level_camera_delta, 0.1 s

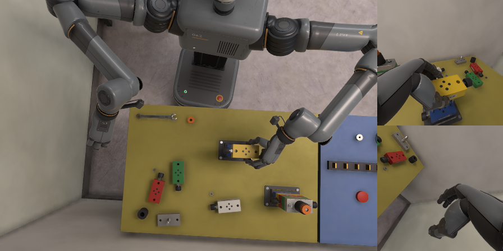R -298 853 60, -46 89 9, -18 1 -98, 60, tips 17 9 124, 27 85 125, 6 85 125, -16 85 121. L 221 924 -13, -60 80 4, 6 0 100, 42, tips 17 -17 124, 26 -76 125, 6 -76 125, -14 -43 56. Base. Camera 1126, 0 100 9, 100 0 0

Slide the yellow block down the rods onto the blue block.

R500500500500500500499t500500500i500500500m500500500r500500500 L500523501500500500485t505461487i498521495m500520493r500500500 B500500500
